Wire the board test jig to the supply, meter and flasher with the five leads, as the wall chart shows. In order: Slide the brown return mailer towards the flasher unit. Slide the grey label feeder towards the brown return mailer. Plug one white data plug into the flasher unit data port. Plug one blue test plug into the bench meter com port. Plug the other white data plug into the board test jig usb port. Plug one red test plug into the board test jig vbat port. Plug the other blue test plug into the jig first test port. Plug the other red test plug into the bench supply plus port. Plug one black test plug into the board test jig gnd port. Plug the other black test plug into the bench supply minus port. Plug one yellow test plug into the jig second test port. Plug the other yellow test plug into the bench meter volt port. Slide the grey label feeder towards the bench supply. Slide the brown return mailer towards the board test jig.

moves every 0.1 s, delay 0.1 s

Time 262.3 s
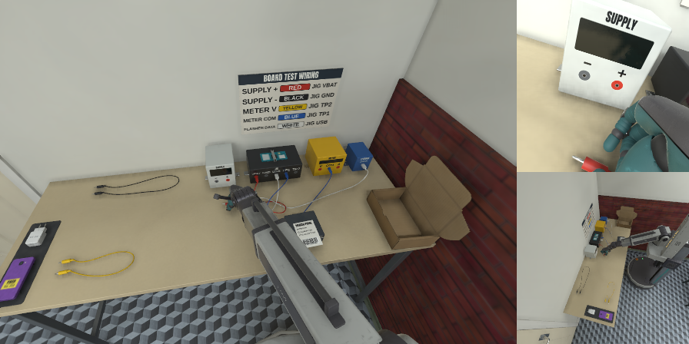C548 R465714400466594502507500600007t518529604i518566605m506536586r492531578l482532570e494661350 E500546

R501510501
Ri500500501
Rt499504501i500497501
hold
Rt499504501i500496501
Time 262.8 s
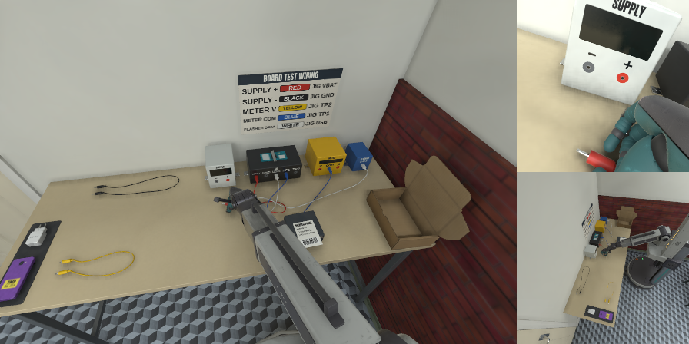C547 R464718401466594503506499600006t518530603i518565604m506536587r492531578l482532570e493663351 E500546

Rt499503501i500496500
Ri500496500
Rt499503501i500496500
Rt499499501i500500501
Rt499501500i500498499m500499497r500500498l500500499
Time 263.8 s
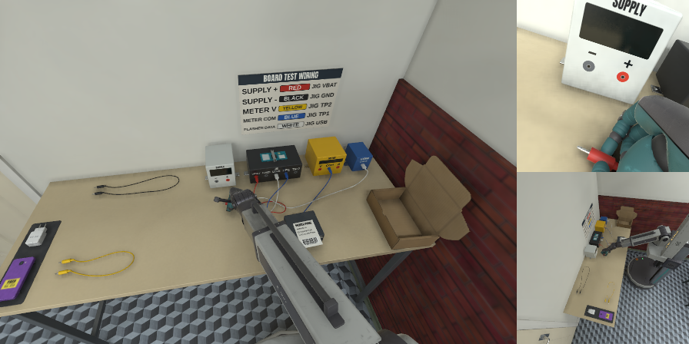C547 R464718401466594502506500600000t519536603i519558603m506534583r492530574l483531566e493664351 E500546

Rm501499496r500499496l501500497
Ri500496498m500499496r500499496l501500497
Rm500499496r500499496
Rm500500497r500500496
R501500501t500505497i502492495
R501496501t500510494i503487492m500500498
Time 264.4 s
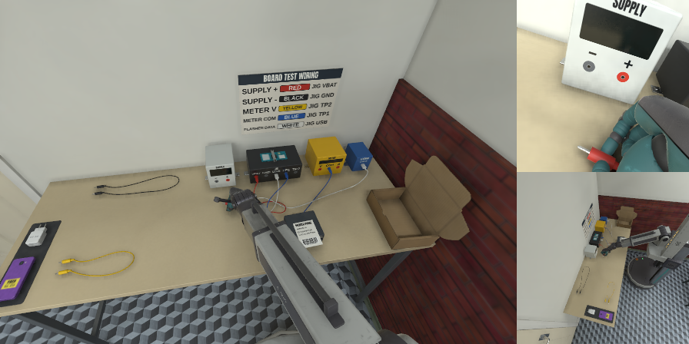C547 R464718401466594502506500600000t519536603i519558603m507532575r492529568l484530560e493664351 E500546

R501491501t500511494m500500497r499500497l500500499
R501488501t500507496i502491496m500500496r500500496l500500498
R502488501500501500500t500504497i501495498
R502488501m500500498r500500497
R502487500500504500500
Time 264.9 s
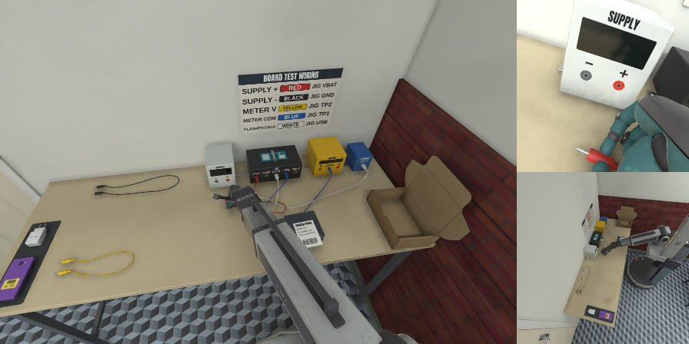C547 R464713401466594502506500600000t518536604i521557604m507533571r492529565l483531557e493660350 E500546

R502486500500509499500
R502484499499514499500
R502483498499519499500t500505496i501493496
R502483498500525499500t500507495i501492495
R502485498500529498500t500508494i502490494
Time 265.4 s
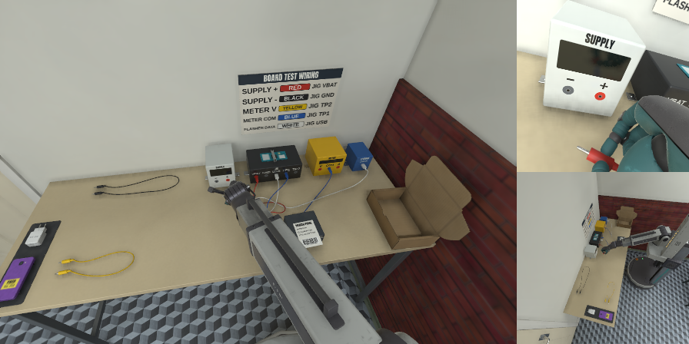C548 R465705400468594508526501596000t518537604i519558604m507533570r492529564l483531557e489652347 E500546

R503489499500531498500t500510493i502489493
R503495499500532498500t501511492i503488492
R502499498499532498500t501512491i501487491
R501499498498532498500i500488492
R501499498498531499500
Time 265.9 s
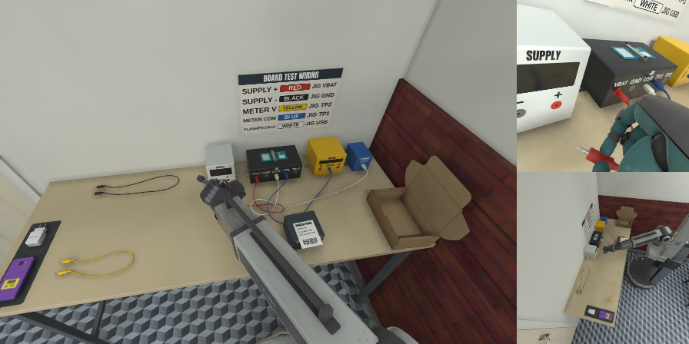C547 R466701399479595523574500567000t518537604i520557603m507533570r492529564l483531557e473649347 E500546

R502499499498530499500
R502499499498526499500
R501499499498521499500
R501499500499515499500
R500499501499510499500
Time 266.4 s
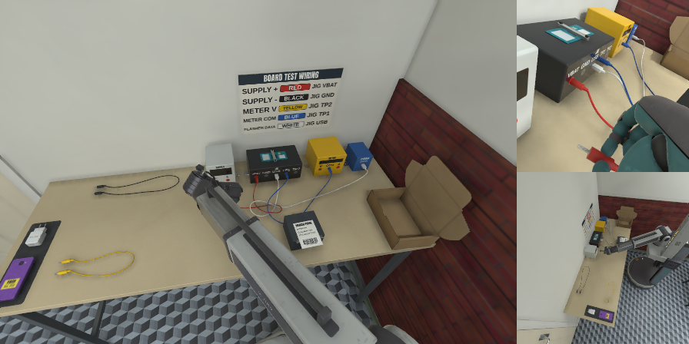C548 R468700398493596528598500522000t518537604i519557603m507533570r492529564l483531557e460648356 E500546

R500500500499506500500t501510492i502491495
R501500500t501505495i501495498l501501500
R501500501499500500500i500496498
R501500501t500504496
Ri500494497
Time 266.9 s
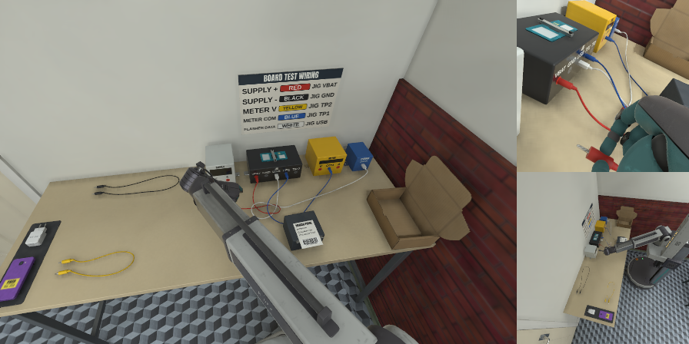C547 R468700398497596528599500512000t519537604i520558604m507533570r492529564l483531556e458648358 E500546

Rl500500501
hold
hold
R500504505500499500500
R498509510500497500500t501507495i502491495
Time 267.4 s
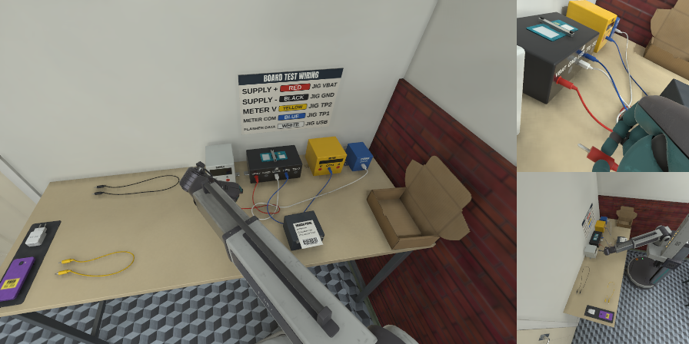C547 R468700398497596527599500513000t519537603i519559604m507533570r492529564l483531556e458648358 E500546

R496514516500495501500
R494517519500494501500t500509494i502489494
R495514519500495500500t500510493i502488493
R496508518500497500500t501513492i503486492
R498504516t501512492i503487492
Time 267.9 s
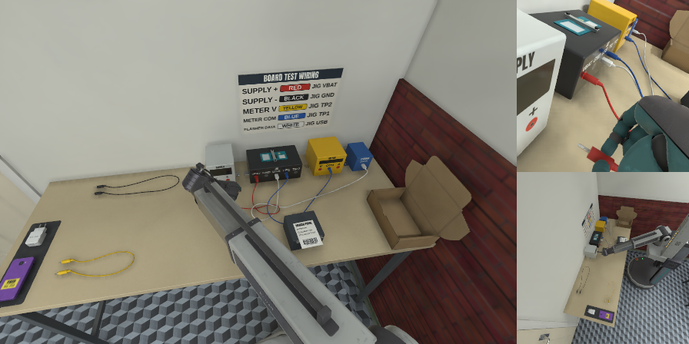C548 R465707406495596527598500520000t519537603i519558604m507533570r492529564l483531556e456654364 E500546

R499501513t501510494i502490495l501500500
R500500508t501510493
hold
hold
hold
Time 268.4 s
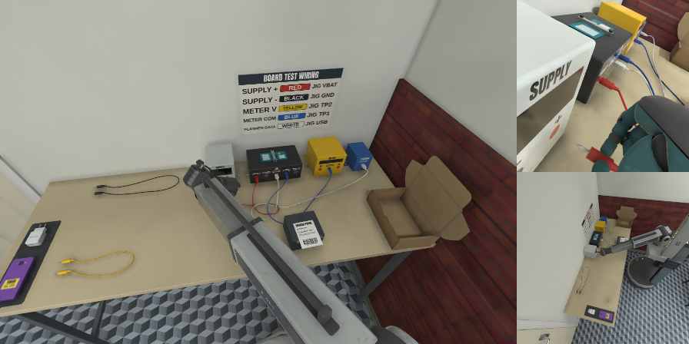C548 R464708412494596527598500521000t519537604i519557604m507533570r492529564l483531556e455655369 E500546

hold
hold
R500499504
R499499508500499500500
R499499510
R499499509
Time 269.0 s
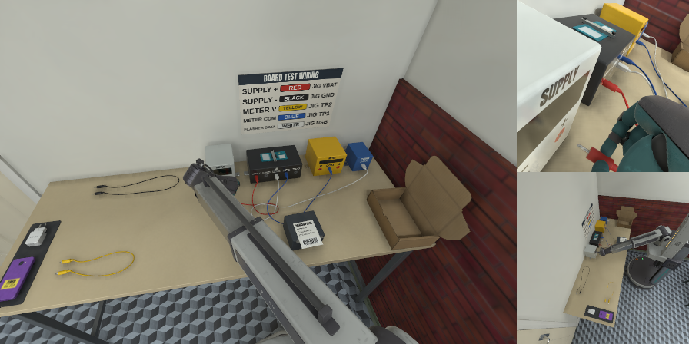C548 R464708413494596527598500522000t519537604i519557604m507533570r492529564l483531556e455655371 E500546

R499500509
R500500508
R500500507501500501500
R500499506
R500500505500500500500
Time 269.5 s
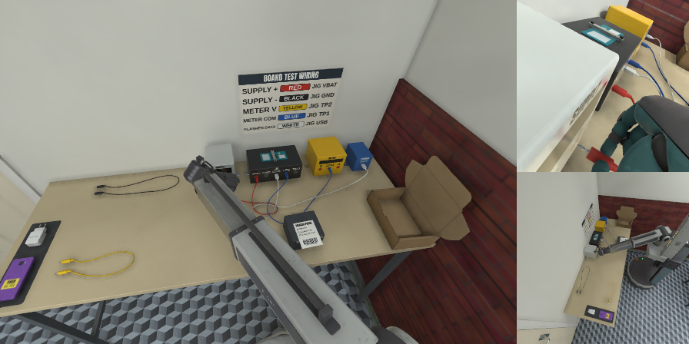C548 R463708418493596527597501522000t519537604i519557604m507533570r492529564l483531556e454655375 E500546

R500500504
Rt501511492i502489493
Rt502513491i503487492
Rt502515489i503485490
Rt503517487i504484488
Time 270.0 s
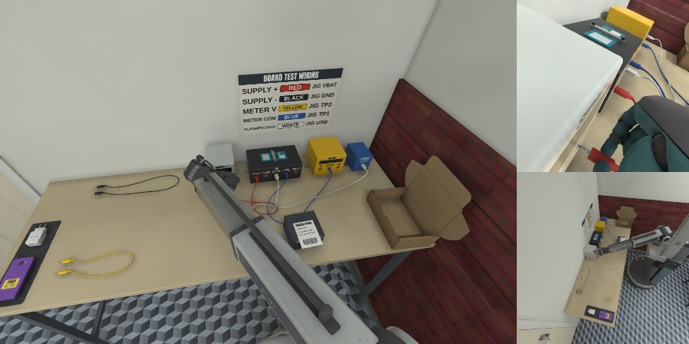C547 R463707419494596527597500522000t518537604i519557604m507533570r492529564l483531556e454655376 E500546

Rt503520485i504481486
R501500500t503521484i504481486
R501500497
R501501497t503521483
R502502499t502518485i503486490m500500499
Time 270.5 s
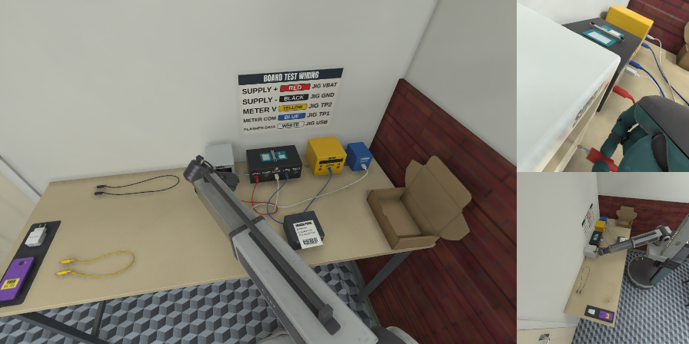C548 R463708418493596527597500522000t518537605i520556603m507533570r492529564l483531556e454655375 E500546

R501502502t502514489i502490494r500500498l500500499
R501500504t501510492i501492496
R500500504l501500500
R500500503l501500501
R501500502
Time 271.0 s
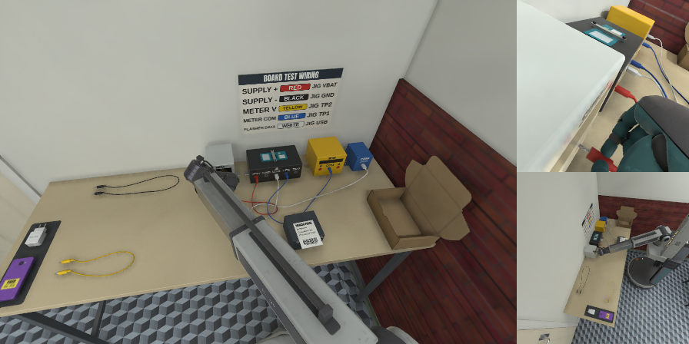C548 R463708419494596527597500522000t519537604i519557604m507532569r492529563l483531555e454655376 E500546

hold
hold
hold
R500500503
R499500505
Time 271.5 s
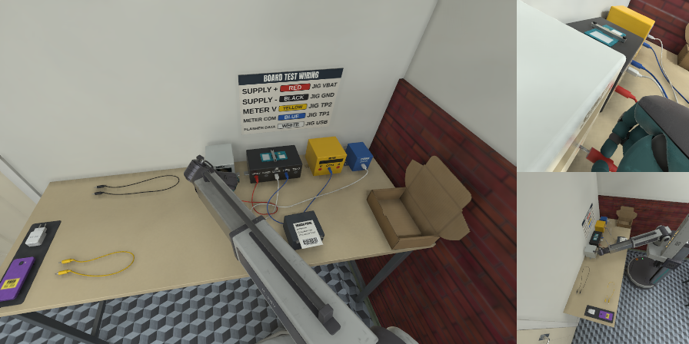C548 R463708419494596527597500522000t519537604i519557604m507532569r493529563l483531555e454655376 E500546

R499500506t501512491i502491495r499500500l500500502
R499500506t502514489i503489493
R499500507t502516487i503487491
R499500507t502518486i503485490l501500501
R499501508t503519484i504483488
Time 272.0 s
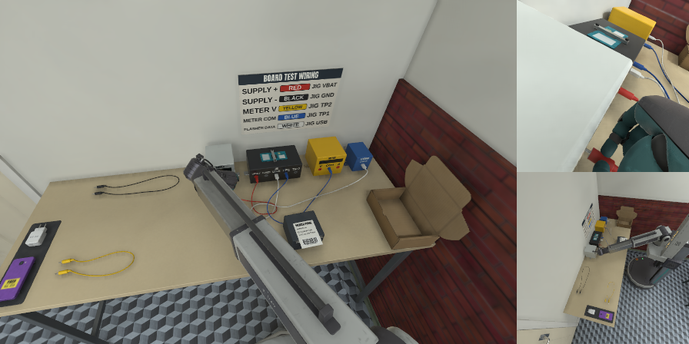C547 R462708421494596527598500522000t518537604i519557604m507532569r492529564l483531556e453655378 E500546

R499501509t503521482i504482487
Rt504521482
hold
hold
R501501502
R502501501
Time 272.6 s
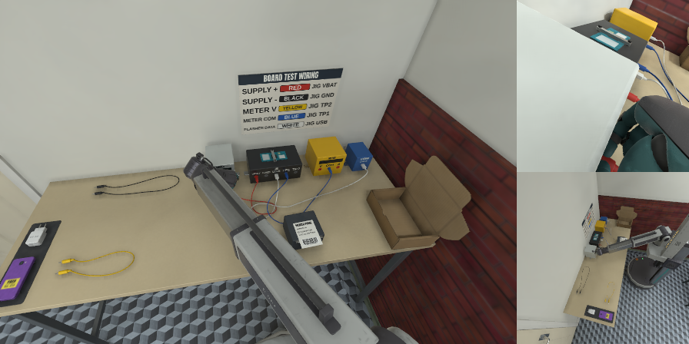C547 R462708423494596528598500522000t517538604i519557604m507532569r492529564l483531556e453655380 E500546

R502501500
R502501499
hold
hold
hold
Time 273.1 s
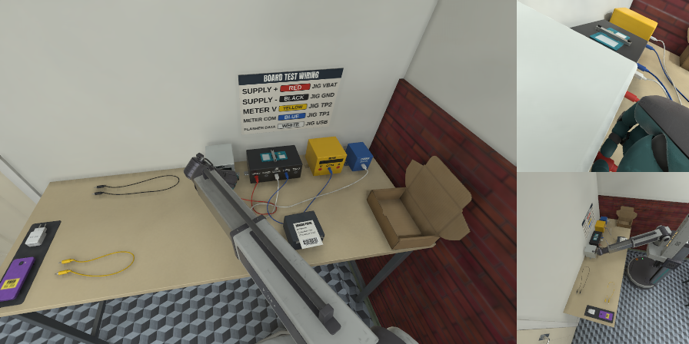C548 R462708422494596527597500522000t519538605i519556604m507532569r492529564l483531556e454655378 E500546

R501501501t502518487i503486491
Rt501506496i501495498
Rt500499500i500501500r500500499l500500499
Rr500501500l500500499
Rt500499500i500501500r500500501l500500501
Rt500499500i500501501r500500501l500500501
R501501501t500497500i499503501r500499500
Rt500494500i499506501m500500505r500500503l500500502
Rt499495500i499506501m500501511r500499505l500500508
Rt499499499i500503500m499503512r499502509l500501510
